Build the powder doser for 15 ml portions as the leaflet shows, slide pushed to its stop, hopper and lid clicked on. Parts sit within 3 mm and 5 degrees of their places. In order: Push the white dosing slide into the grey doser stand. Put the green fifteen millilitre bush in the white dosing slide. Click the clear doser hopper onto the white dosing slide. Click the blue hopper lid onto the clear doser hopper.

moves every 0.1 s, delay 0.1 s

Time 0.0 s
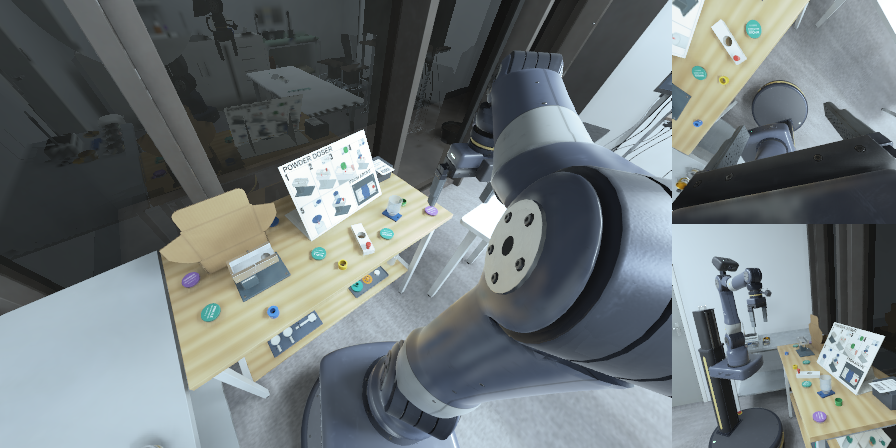C548 R566583341501600500600499509110e534525263

hold
B501499504
B505498515
B510496529
B515494543
B519492555
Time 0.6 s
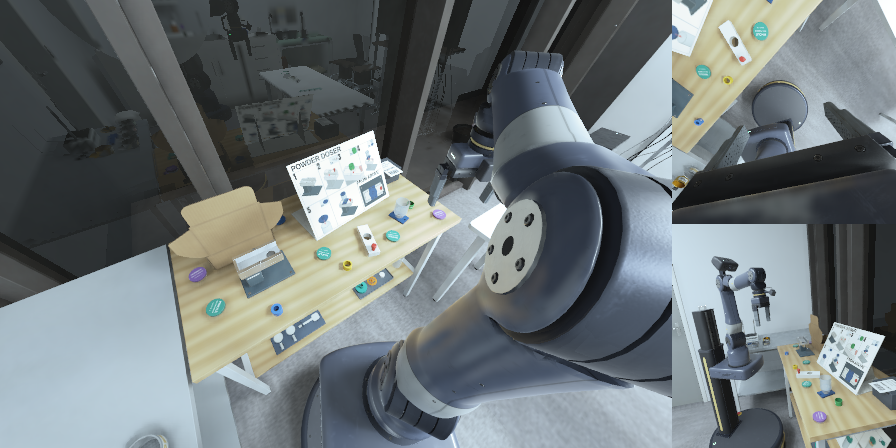C548 R566583341501600500600499509110e534525264

B522490564
B524490569
B525490572
B525490571
B524490569
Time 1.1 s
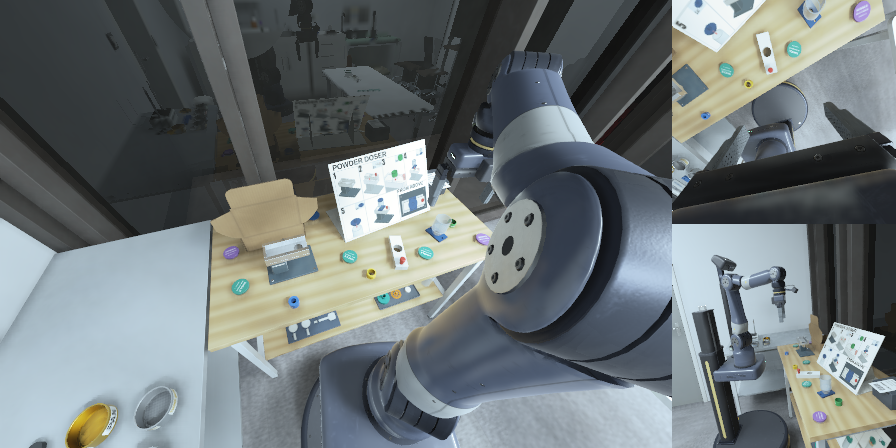C548 R566583341501600500600499509110e534525263

B521491562
B518493554
B514494540
B510496528
B504498514
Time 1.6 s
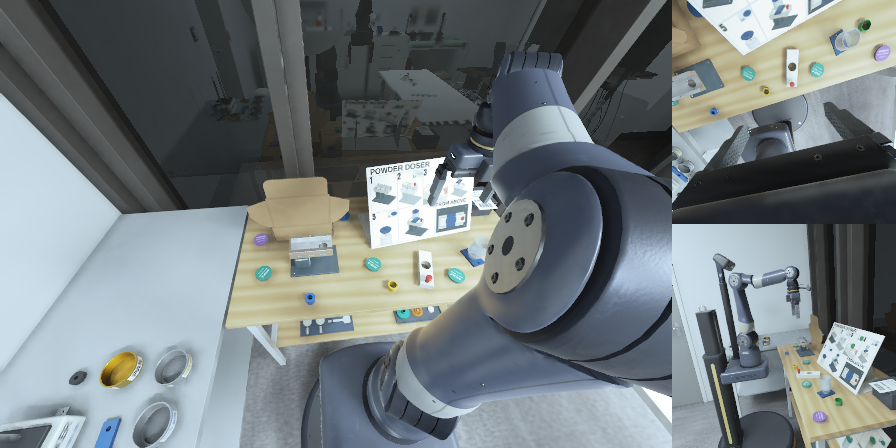C548 R566583341501600500600499509110e534525263

hold
hold
hold
hold
R501505499500504500487
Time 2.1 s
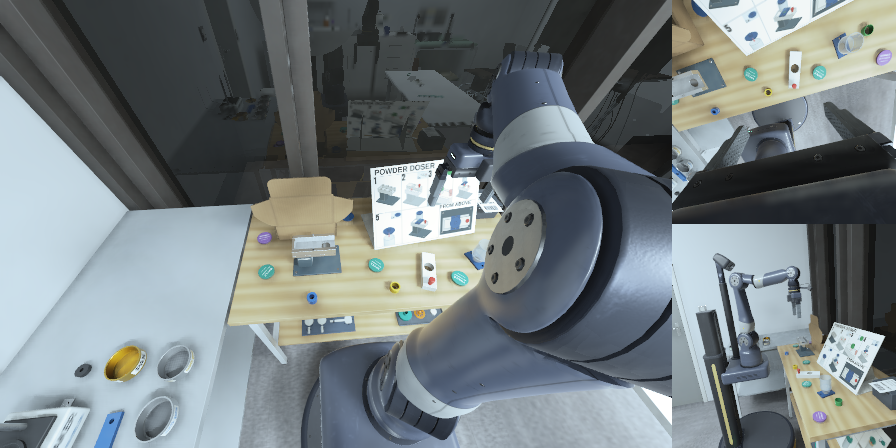C548 R566583341501600500600499509110e534525263

R502512499500509500473
R503521498500516500500
R504528497500523500471
R505537496500530500500
R505543496500534500475
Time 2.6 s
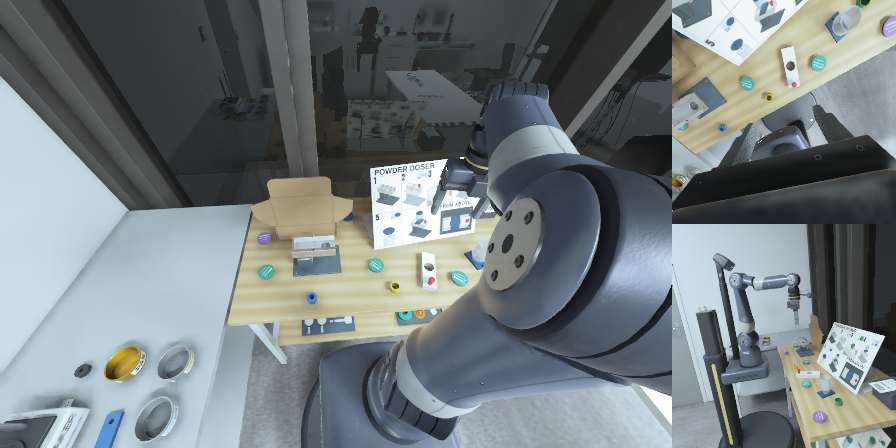C548 R568596340501600500597499474072e534525264

R506548496500537500500
R506548496500538500480
R506549495501539500500
R506548495501538500490
R506548495500538500500
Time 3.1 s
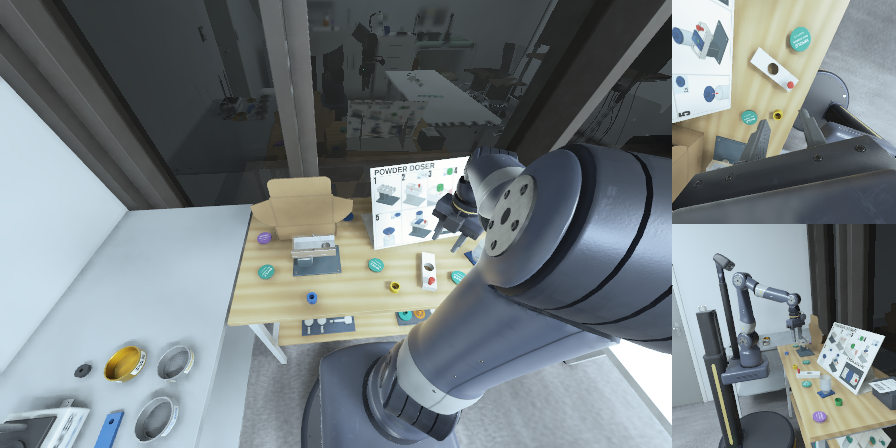C548 R570620338500600500561500421039e536525269

R506549496500538500500
R506549496500537500500
R506547496500535500500
R505540496500530499500
R504534496500524499500
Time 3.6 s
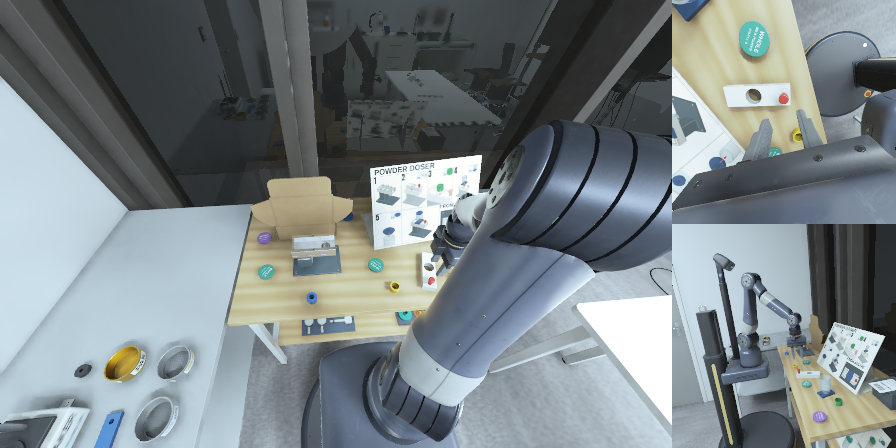C548 R574649336500600500493500400037e546529285

R502524498500515500500
R501517499500509500500
R501507499
hold
hold
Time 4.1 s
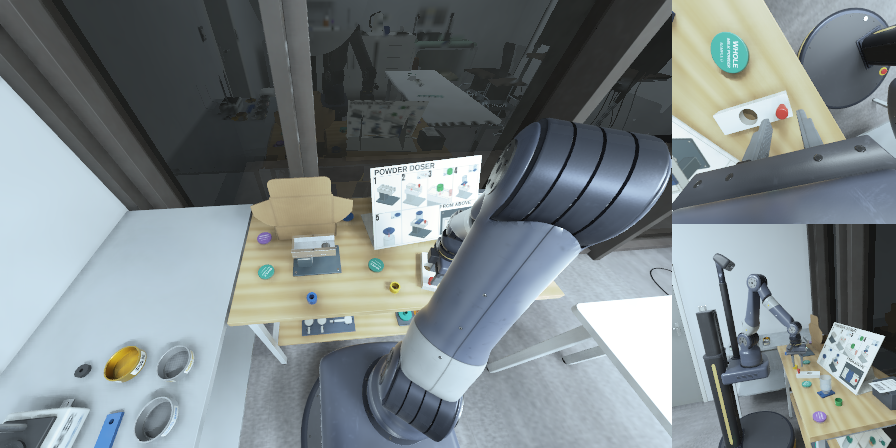C548 R575656335500600500477500403037e549531291

hold
R501505500
R502511501501500500500
R502516501
R501517500
R500516500
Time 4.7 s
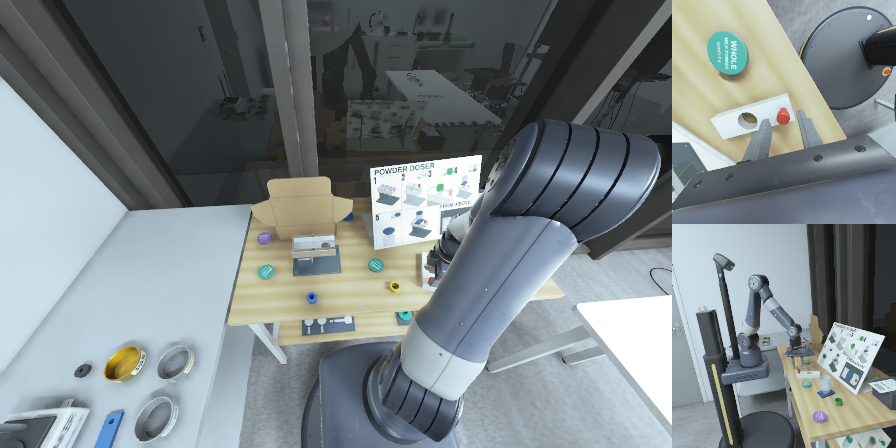C548 R575662336500600500477500403037e552533295

R500513500
hold
R500502499
hold
R500499500500499500463
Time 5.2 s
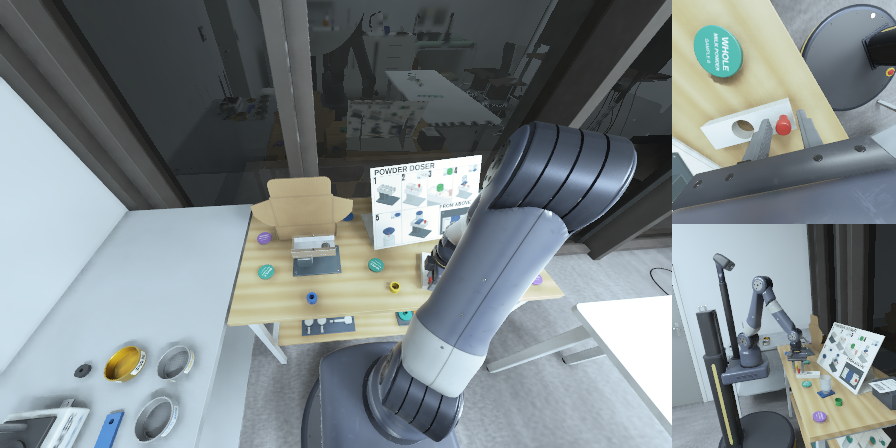C548 R575666335500600500477501403037e554535298

R500499500
R500500500500500500500
hold
hold
hold
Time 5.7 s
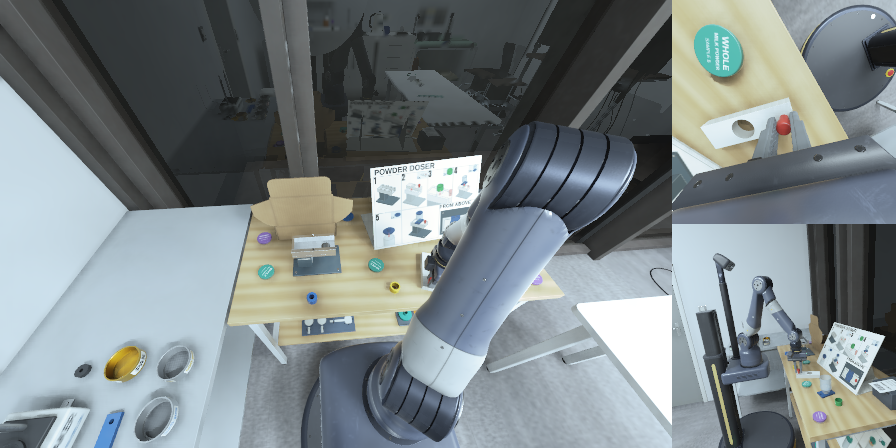C548 R575666336500600500478500402019e554535298

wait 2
R500492500
R499483500
R496472501501497500500
R491463502501493500500
R482459505501487500500
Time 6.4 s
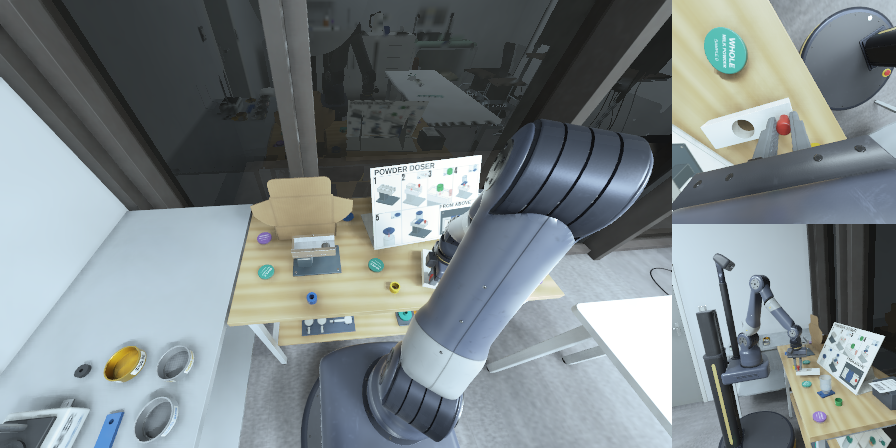C548 R574657336500600501481501402019e548530289

R474460508501482500500
R466463511501477500500
R461468512502473500500
R457473513502469500500
R455477513502468500500
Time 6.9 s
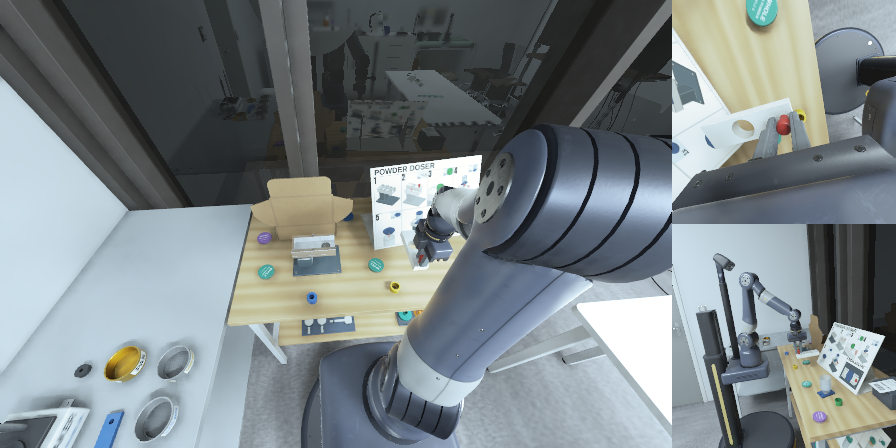C548 R559639340500600502516502401019e538526278

R453480514502467500500
R452483515502466500500
R451485515502465499500
R452487515502466499500
R451488515503466499500
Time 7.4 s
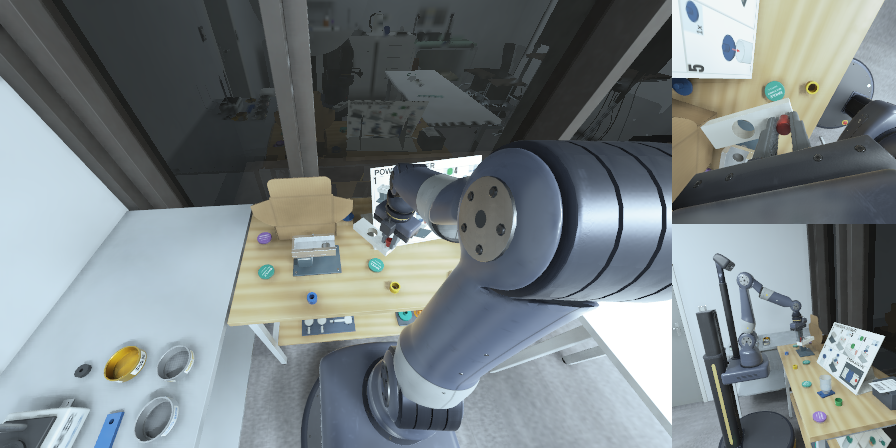C548 R534629348500600505571503430019e533526273

R451490515503466499500
R451493515502465499500
R451497515502466498500
R458506513502471499500
R467514510502477499500
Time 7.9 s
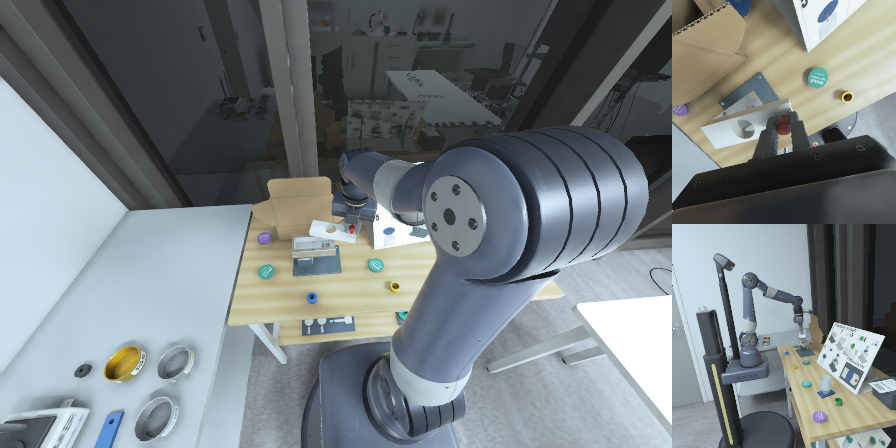C548 R505624357500600509600501492019e527527281

R483517506501487500500
R494515502
R500509500501499501500
R501503499
R501500499500500500500
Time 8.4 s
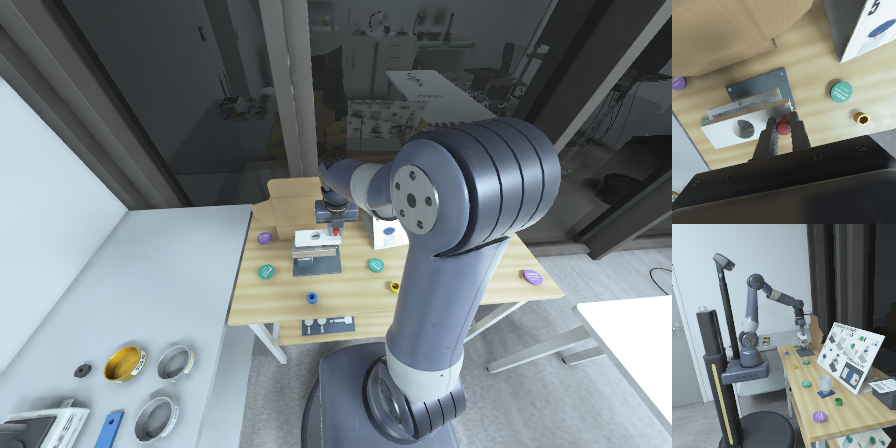C548 R498631359499599511600500509019e524529286

hold
hold
R500501501
R500502503
R500503503
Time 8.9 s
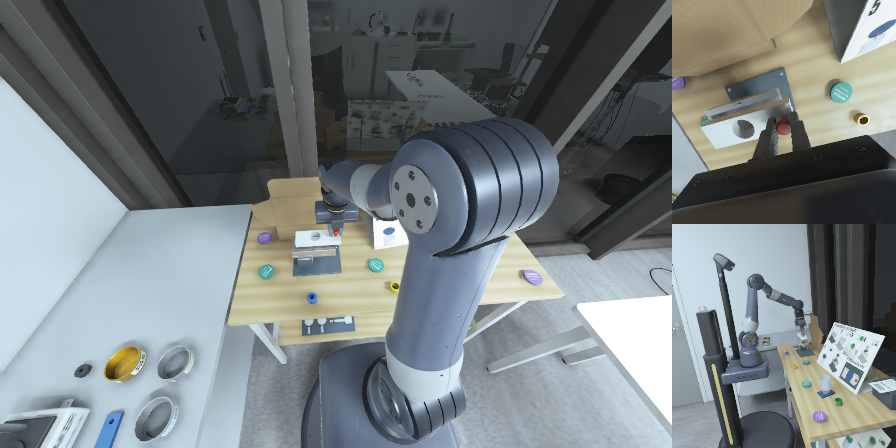C548 R498632360499599510600500509019e524529287

R501504501
R501505500
R501505500
R501504500
R501503498
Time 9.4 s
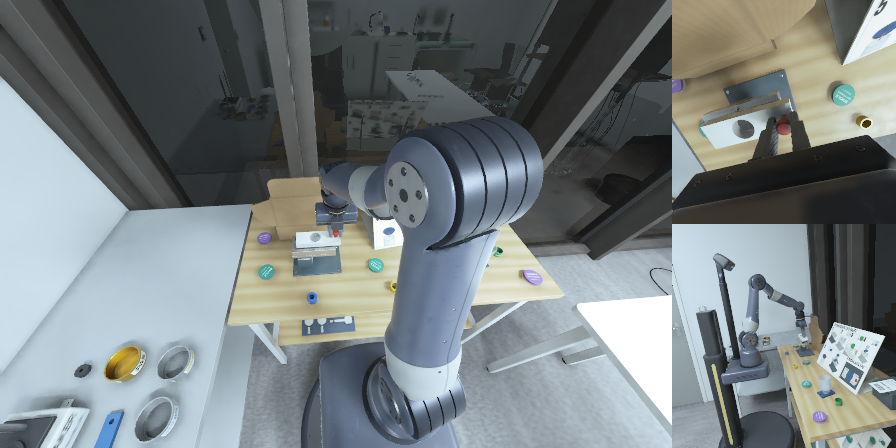C548 R498635360499599510600500509019e523530289

R500501497499500500500
R500501498497500500500
R500502500495500500500
R501503501494500500500
R501504501494500500500
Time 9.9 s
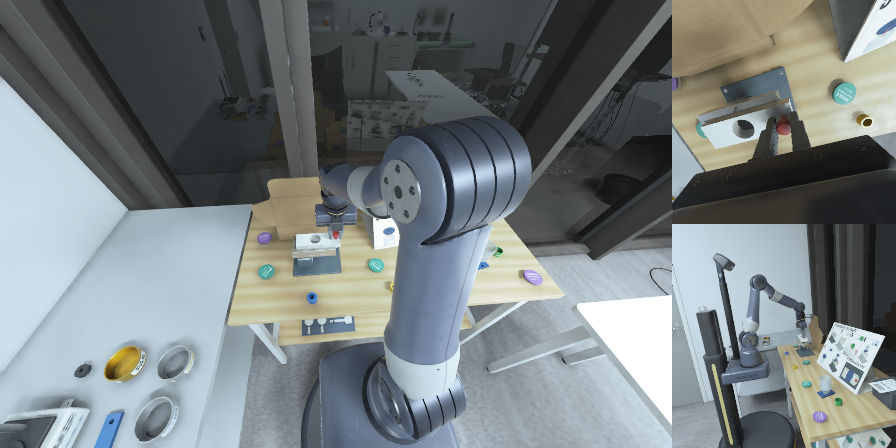C548 R498636360499600506600500509019e522530291

R501505501496500500500
R501505501498500500500
R501504500
R500504500
R499504499
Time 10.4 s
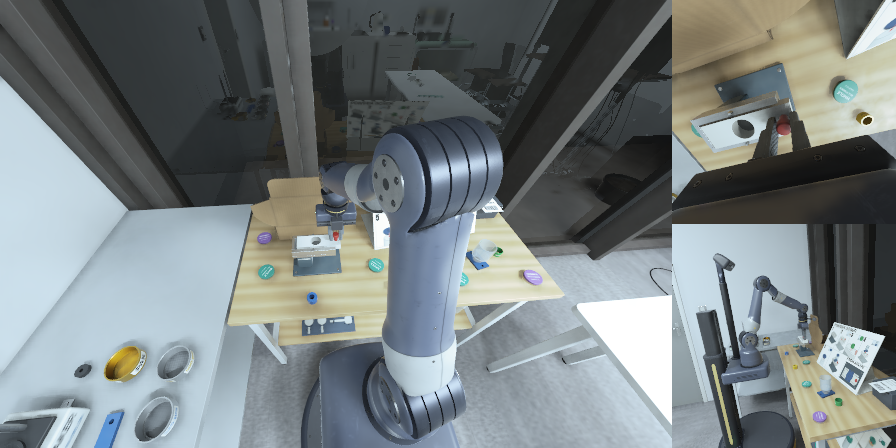C548 R498639361500600500600500509019e521532296

R498503499
R497501499
R497500499
R497499499
R497499499
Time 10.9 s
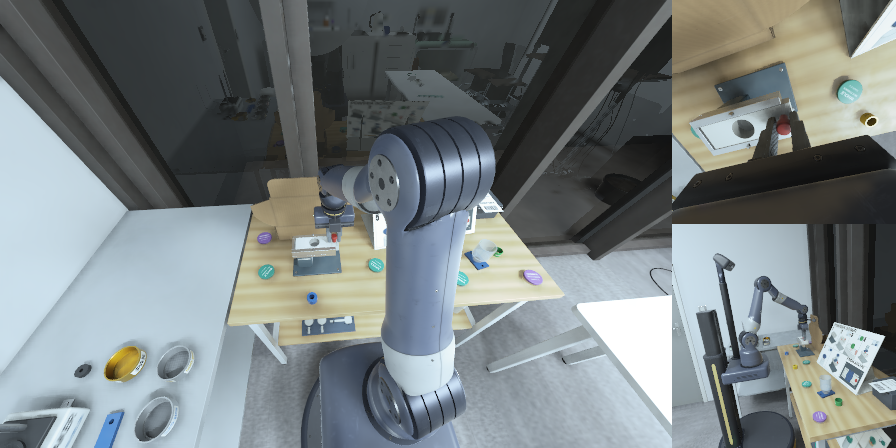C548 R497641361500600500600500509019e520533297

R498499499
hold
hold
R499500500500500500513
hold
hold
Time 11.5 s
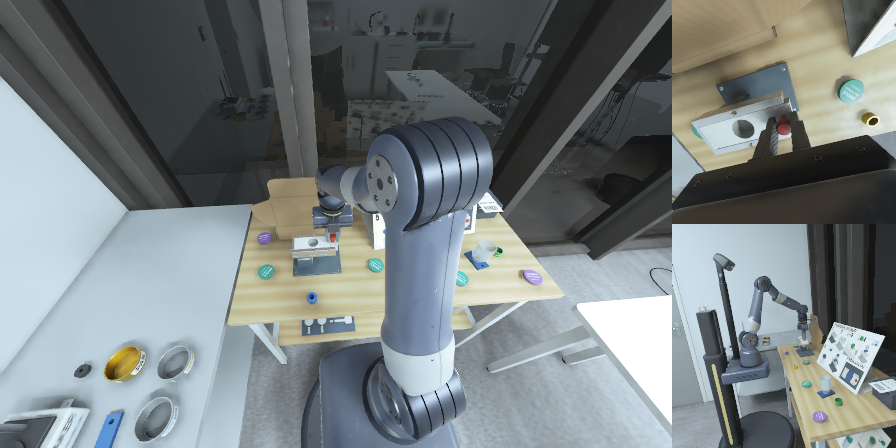C548 R496641361500600500600500509020e520533297

R501499499
R501495499
R501488499
R504481500
R510475500500501500500
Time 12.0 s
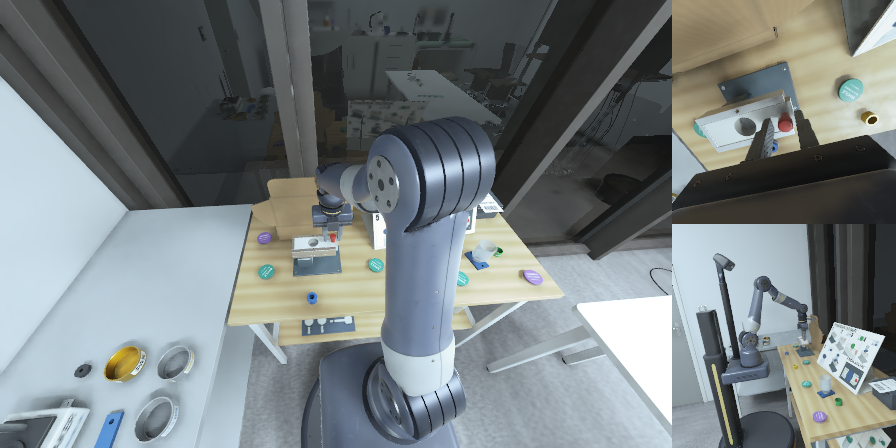C548 R496637360500600500600500509032e521532294

R521475501500503500504
R536481502500505500500
R548487503500506500505
R553492503500507500500
R554495503500507500500
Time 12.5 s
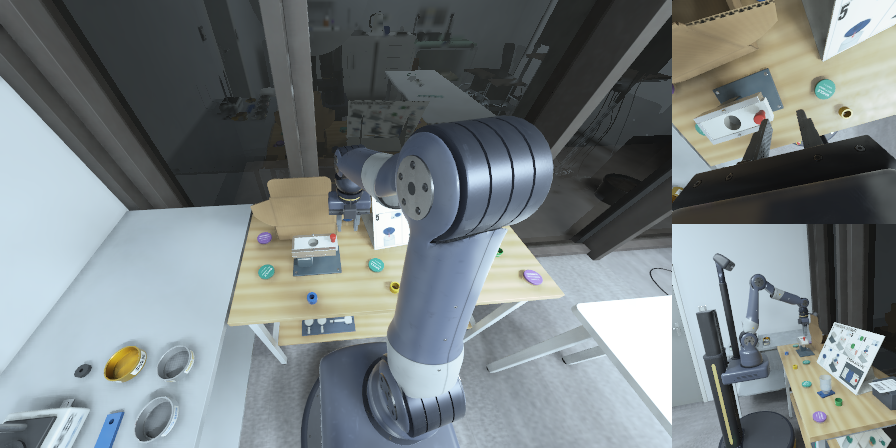C548 R513627362500600500600500501037e529529288

R553497503500507500500
R554497503500507499503
R553498503500507499500
R554500504500507499500
R553500504500507499500
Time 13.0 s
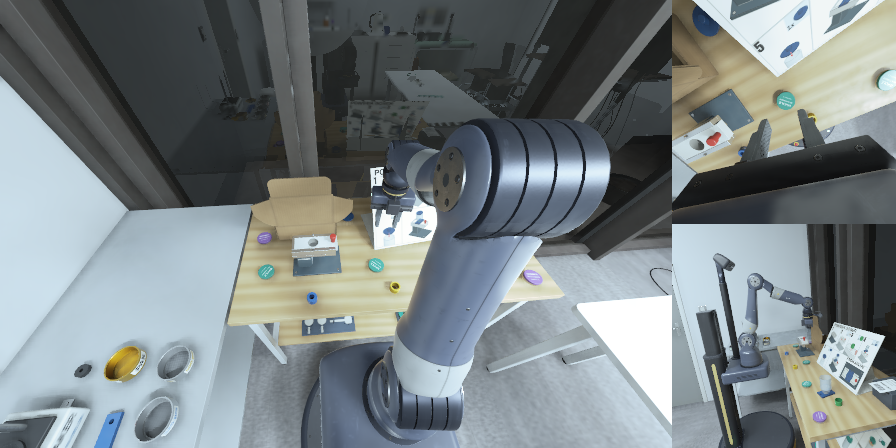C548 R542626363499600500599501488040e536529289

R552501503500507499503
R553501503500507500500
R552501503500507500500
R552502503500507499500
R553503503500507499504
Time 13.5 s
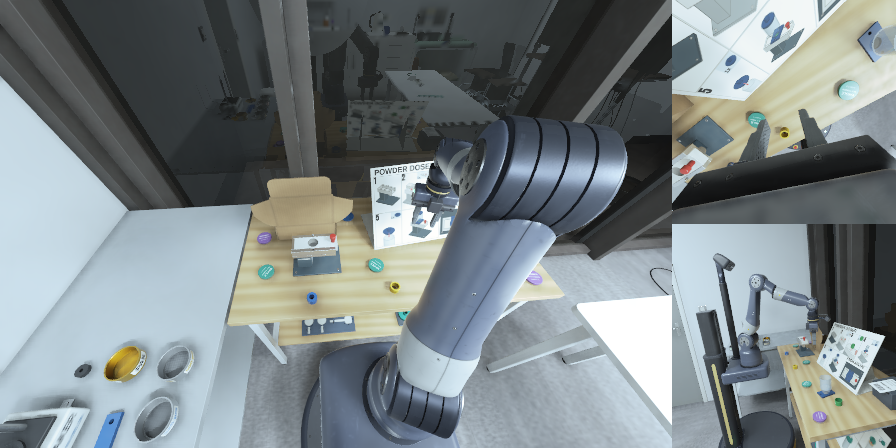C548 R571626365499600499597501475043e546532295

R553503503500507499500
R553504503500507499500
R552505503501507499500
R552507503501506500500
R551508503500506500500
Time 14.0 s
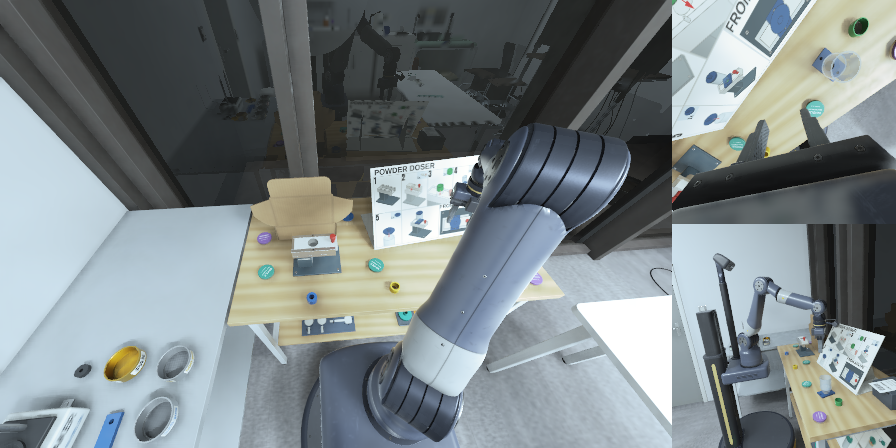C548 R600629366500600500593500462047e560539302

R551510503500507499500
R551512503500507499500
R549515503500507499500
R548519503500507499500
R546524503501506500500
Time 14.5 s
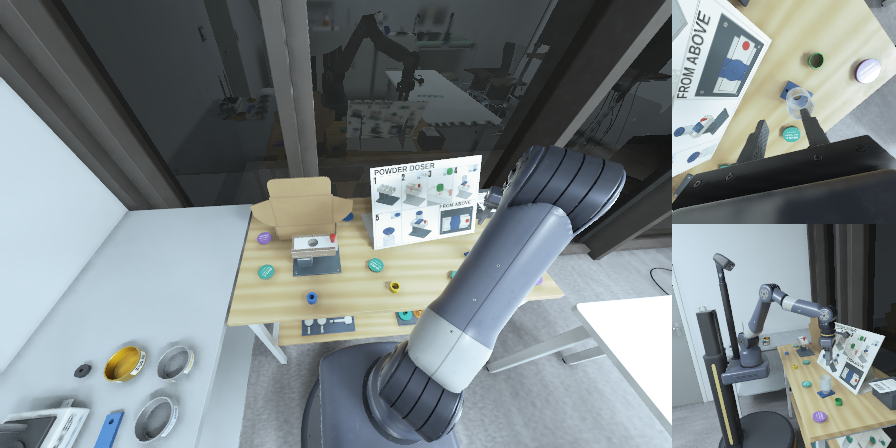C548 R625635368499600499588500452047e573548308

R542529502501505500500
R535534501500505499500
R526537501
R515533501500502499500
R506525500
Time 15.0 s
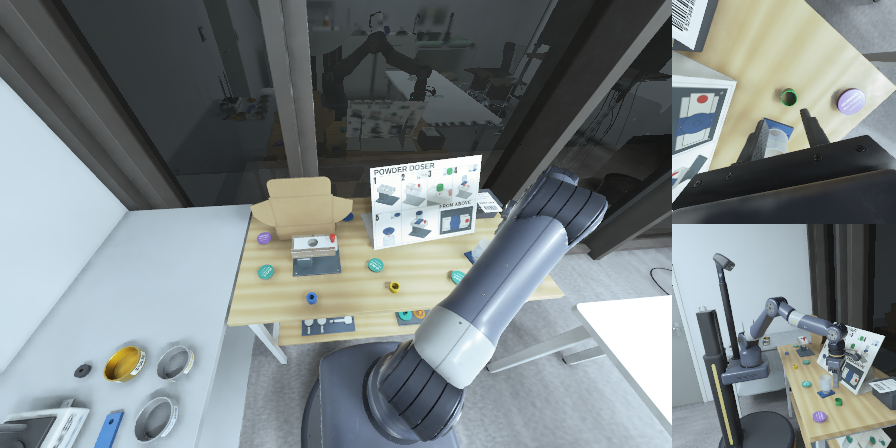C548 R646654369499600499583500444047e589568315

R501514500
R499505499
hold
hold
hold
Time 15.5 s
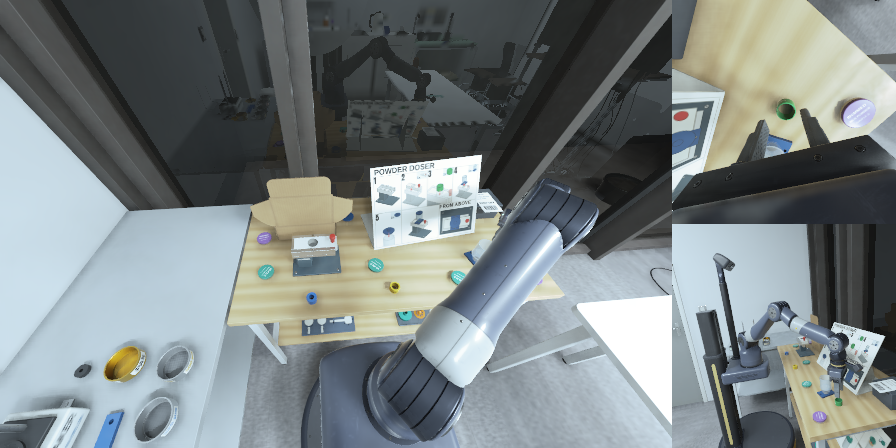C548 R647659369500600499582500443047e590570316

hold
hold
R499498499
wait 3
R499504499501500500500
R500510498
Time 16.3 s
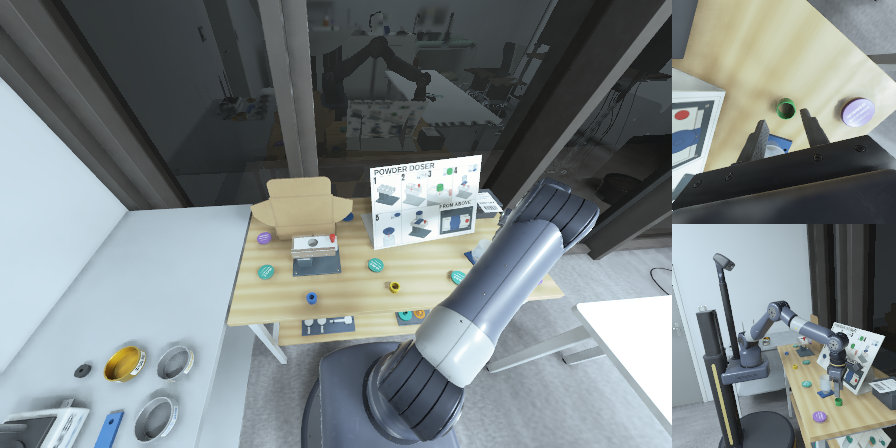C548 R647660369500600500582500443047e590570316

R500515497
R500517497
R500516498
R500512499
R500507499
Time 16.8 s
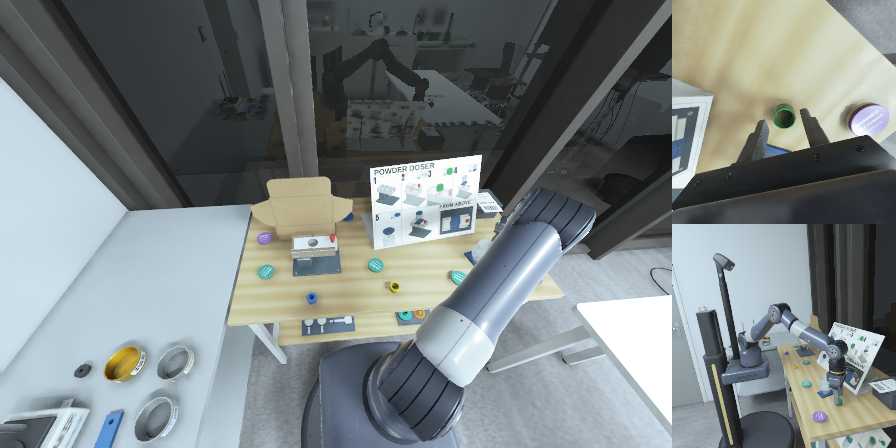C548 R648667368500600500582500443047e591572317

hold
hold
R499498500500500500460
R499499500500500500460
R499499499500500500460
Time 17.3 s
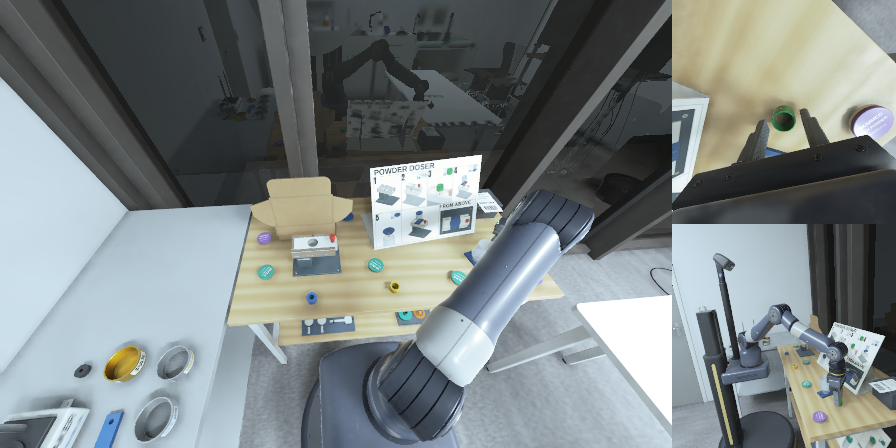C548 R648669368500600500582500443042e592573317

R499499499500500500462
hold
hold
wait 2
R500491500
R499481500
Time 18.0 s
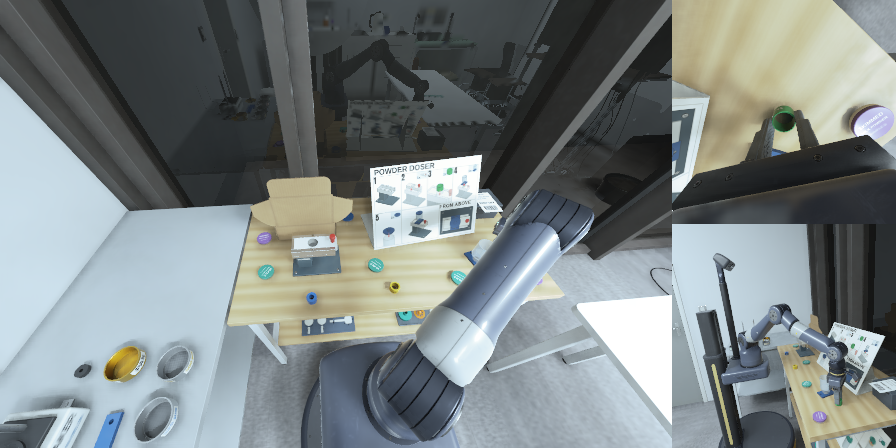C548 R648667368500600500582500443032e591573317

R497468499
R494459499
R489453498
R482451498
R474451498500499500500
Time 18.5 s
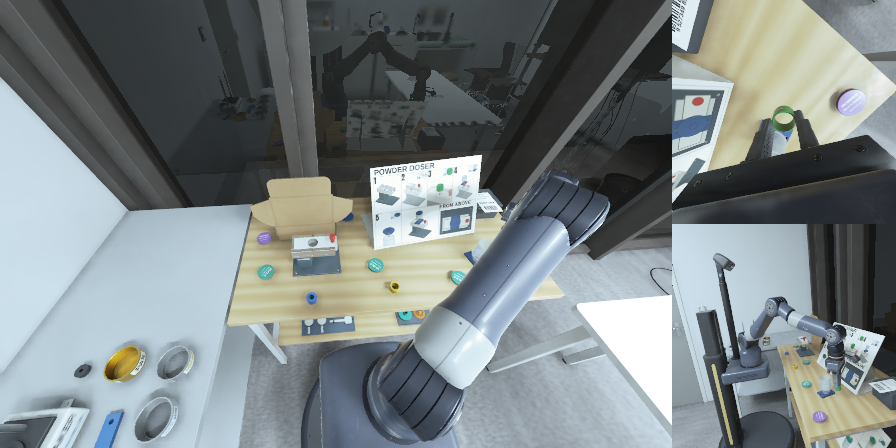C548 R643645368500600500582500443032e585561312

R468456498
R462460497500499500500
R458466496500499501500
R453470496500498501500
R450473497
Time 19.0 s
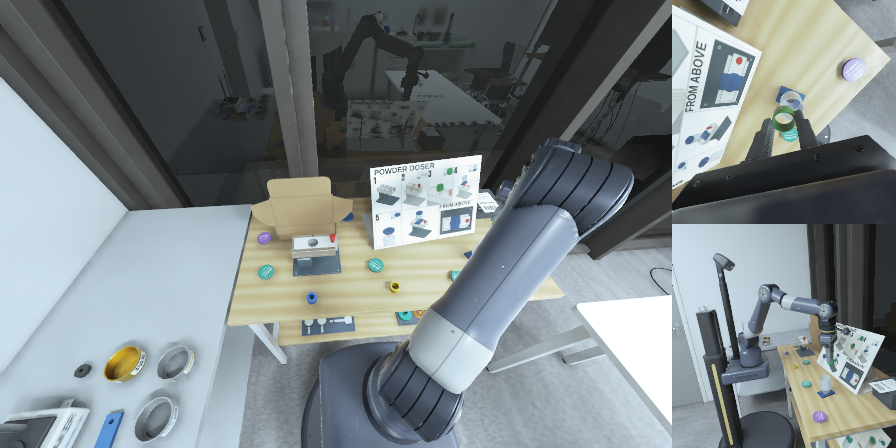C548 R625627367500600501583500445032e573547307

R448478497500499500500
R448482496500498500500
R448486496
R447488496499499501500
R446490496499498501500
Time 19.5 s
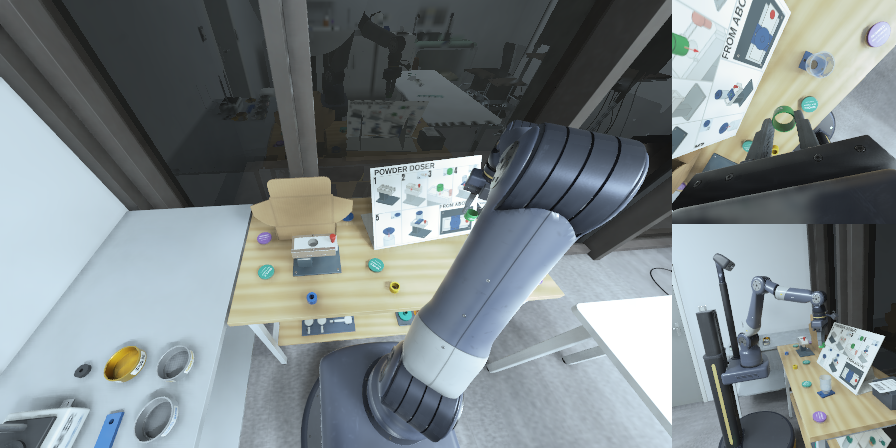C548 R594616365500600500585500447032e552534295

R446492496500498501500
R445494497
R445495497500499501500
R446497496500498501500
R446498496500498500500
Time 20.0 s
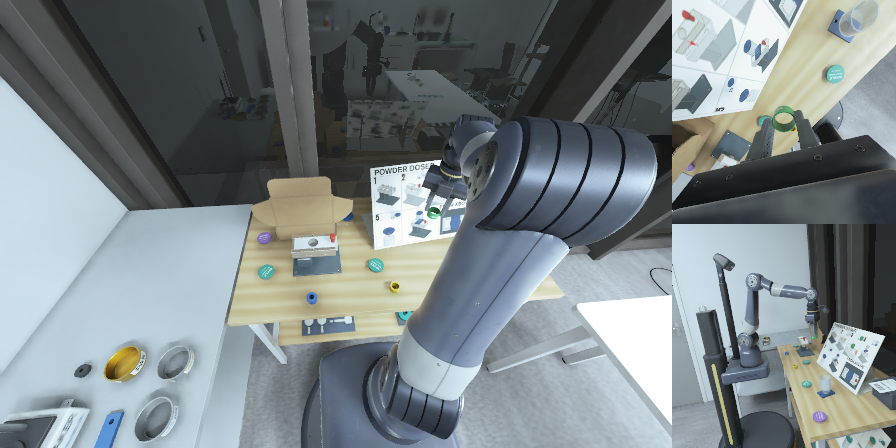C548 R567613364500600500586500449032e543529288

R445499496500498500500
R446499496
R446500496500499501500
R445501497500498501500
R447502497500498501500
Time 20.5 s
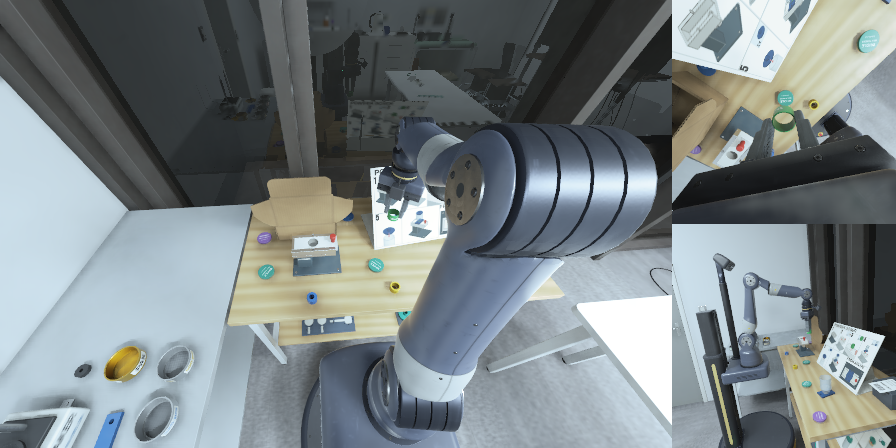C548 R534613362501600501588500453032e533527282

R447503496500498501500
R446505496
R445506497500499501500
R447508497500498501500
R448512497
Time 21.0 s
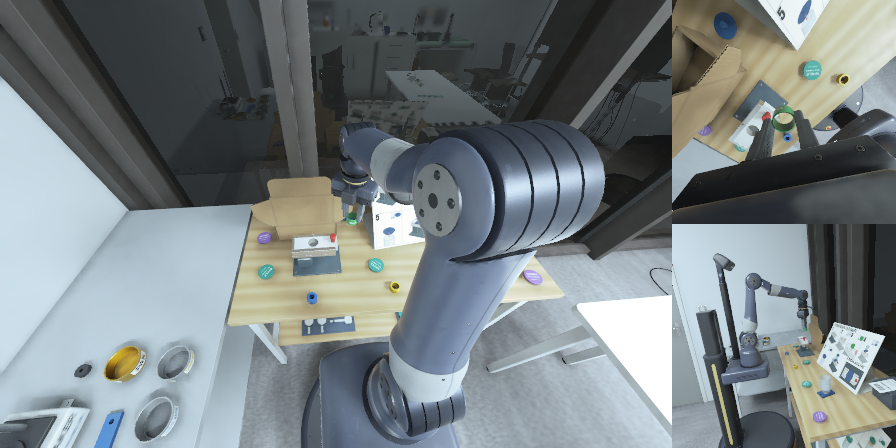C548 R505616360500600501589500455032e527528284

R448517497500499501500
R451521497500499501500
R462527498500499501500
R473532498500499500500
R486529499
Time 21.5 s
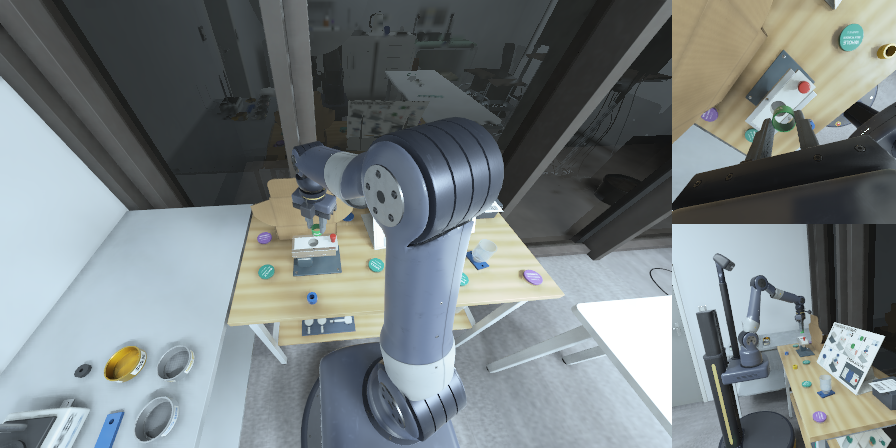C548 R481629359500600500590500457032e517532293

R496521500
R501510500500500501500
hold
hold
hold
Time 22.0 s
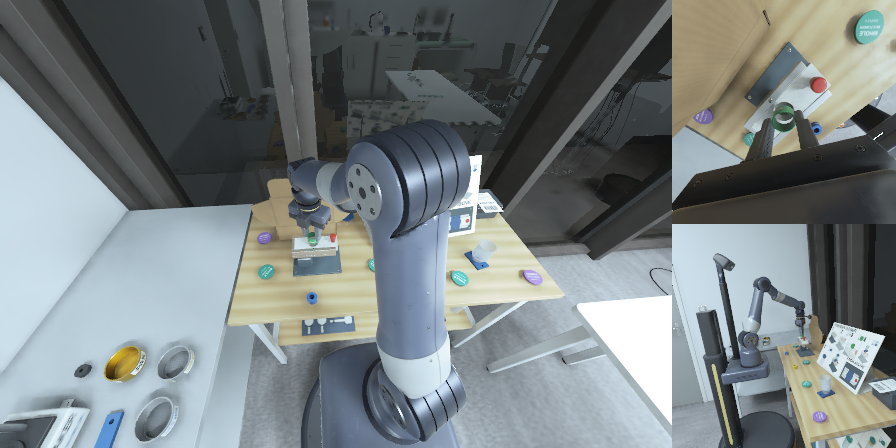C548 R480635359500600500590500457032e515533295

hold
hold
R502500499
R503500499
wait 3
R500500500
R499502500501499500500
R499504500
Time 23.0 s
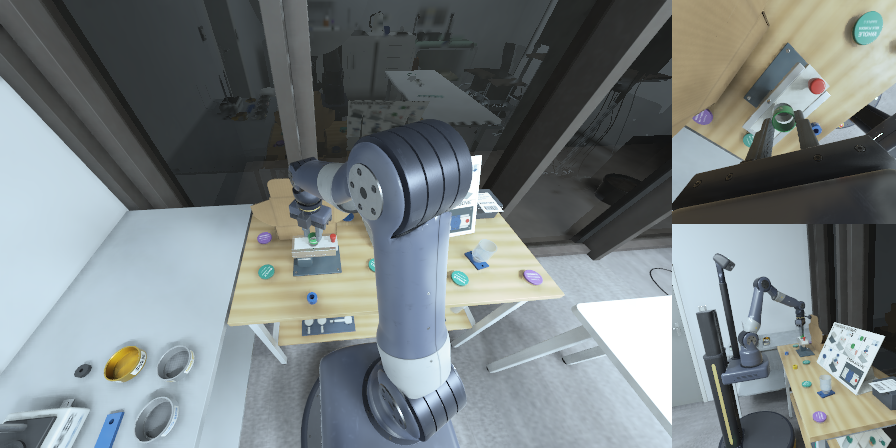C548 R480636359500600500590500457032e515533295

R499505500
R500504500
R501504499
R501504499
R501504500
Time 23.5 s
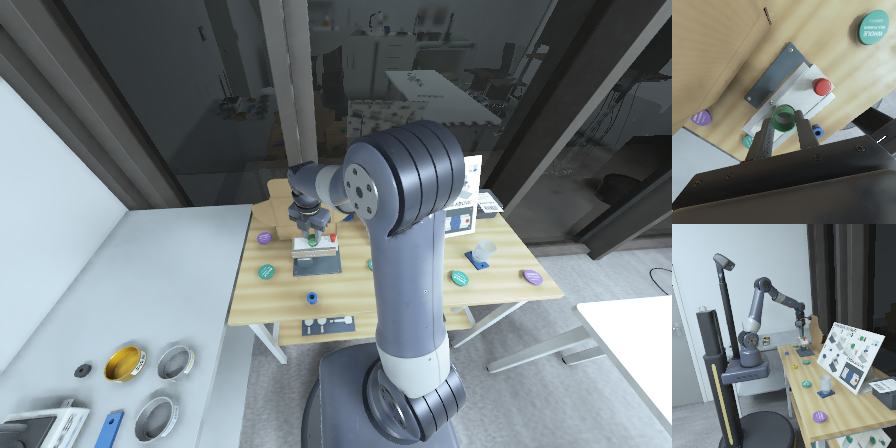C548 R480638359500600501591500458032e514534297

R501504500
R501505499
R501505499
R501504499
R501503500
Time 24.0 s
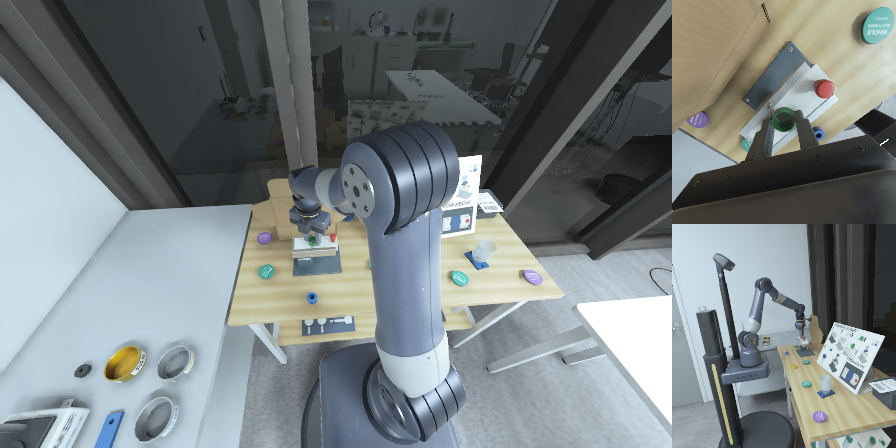C548 R480641359500600501591501458032e513535298

hold
hold
hold
R501499499500500500511
hold
hold
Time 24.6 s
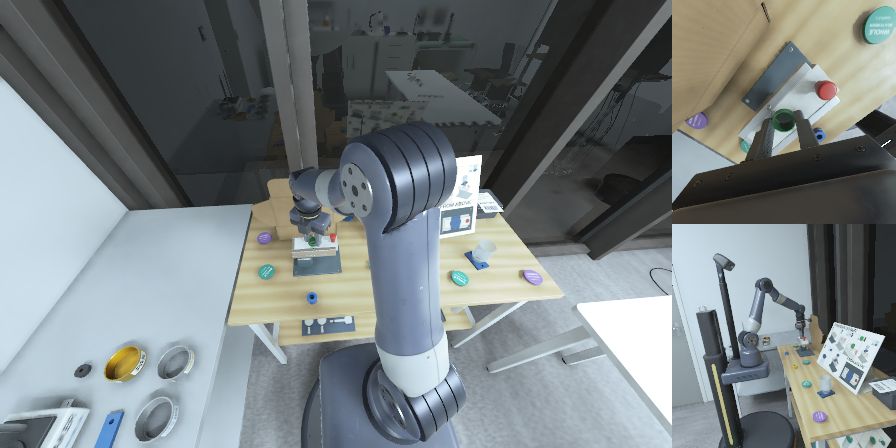C548 R480642359500600501591500458035e513535298

hold
R501496499500500500504
R501488500
R505477500500500500504
R513467500
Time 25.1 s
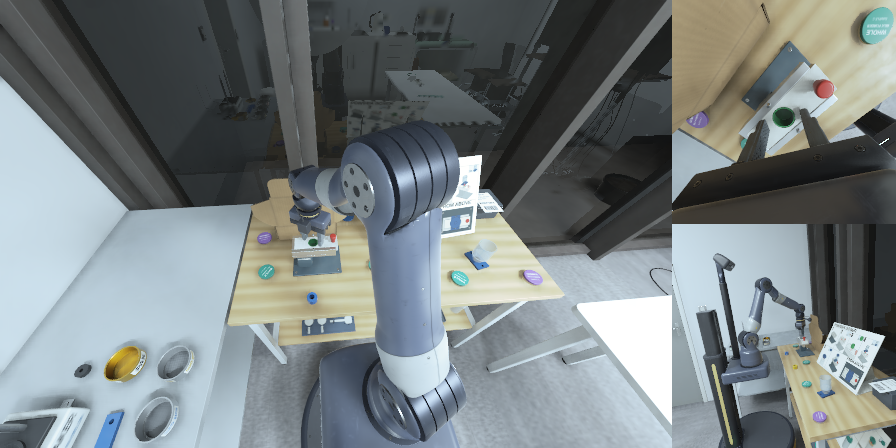C548 R480640359500600501591500458047e514534297

R526466500500500500504
R540474500
R550483500500501500504
R555490500
R555496500500500500504
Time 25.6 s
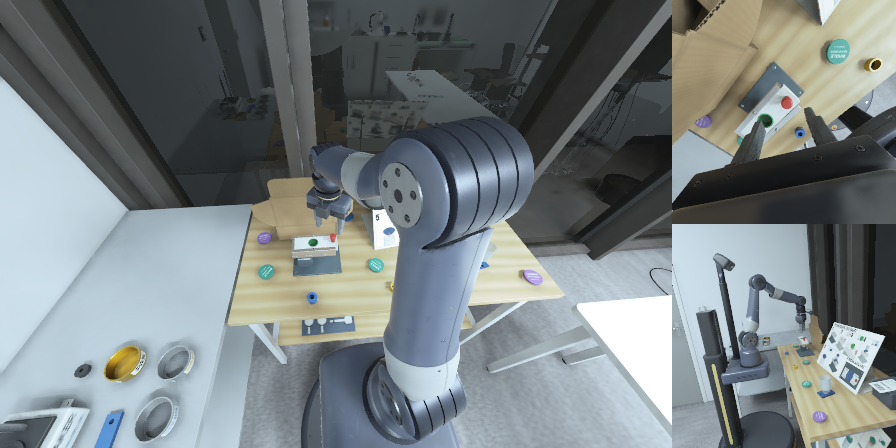C548 R497625360500600501591501458059e523529288

R555500501
R555503501500501499504
R555505500
R555506500500500499504
R556508501
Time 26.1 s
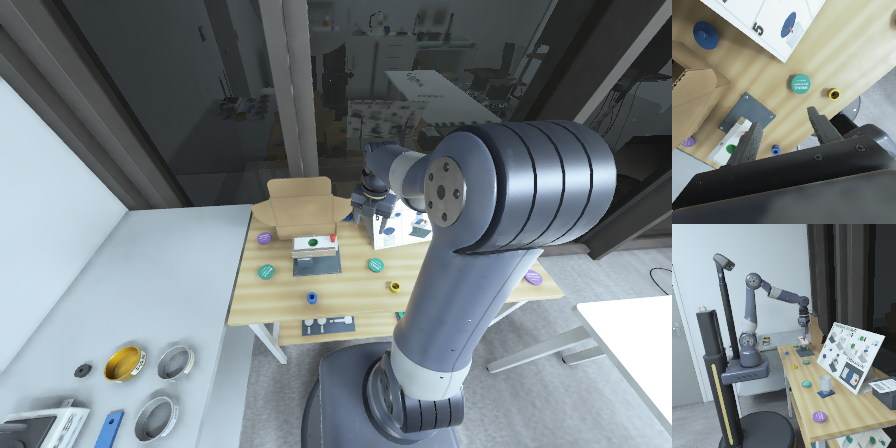C548 R529625360500600501590501457070e533528285

R555509501500501499504
R555510500
R555510500500501499503
R555511501
R555511501
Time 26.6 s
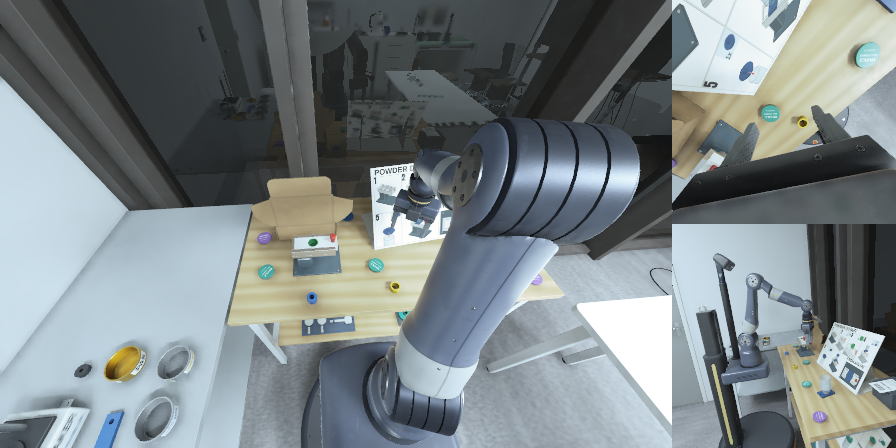C548 R559630360500600501590500456078e541530290

R554511501
R554511501
R553511501
R555512501
R553512501500501500500
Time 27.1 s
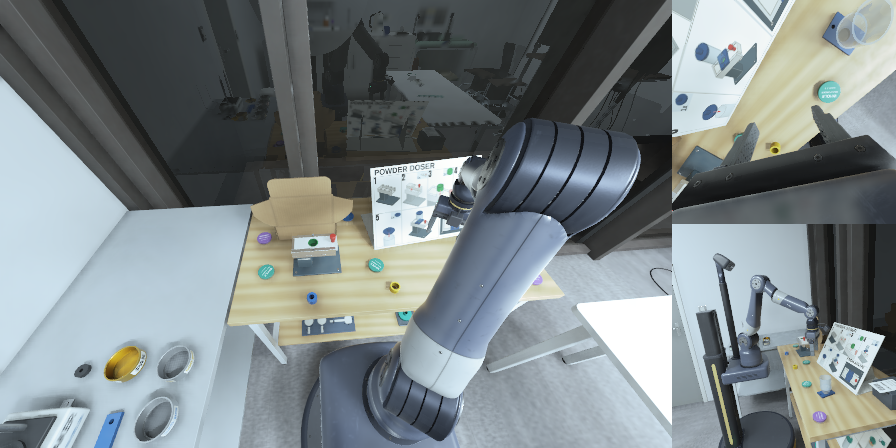C548 R588636360500600500590500456078e554535298

R553512501
R554513500
R551513500
R548513500500501499500
R538512500
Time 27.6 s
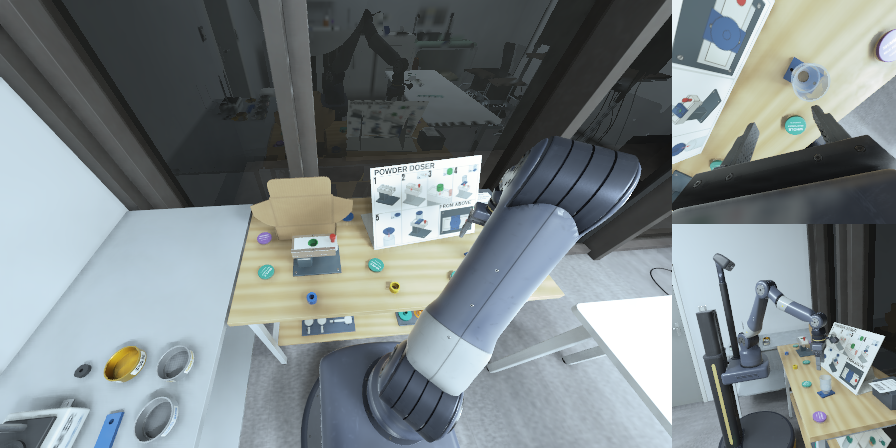C548 R616643360499600500589501455078e570545305

R526511500
R514507500
R505503500
hold
hold
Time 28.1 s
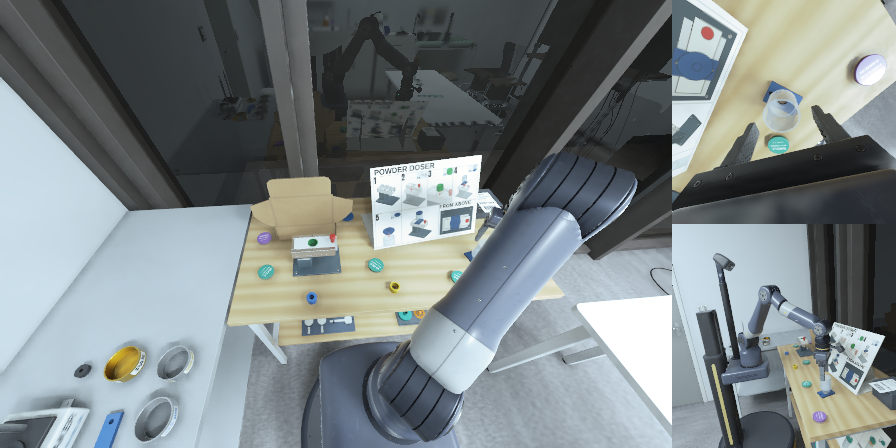C548 R627648360500600500589500454078e575549307

hold
hold
hold
R498499500
hold
hold
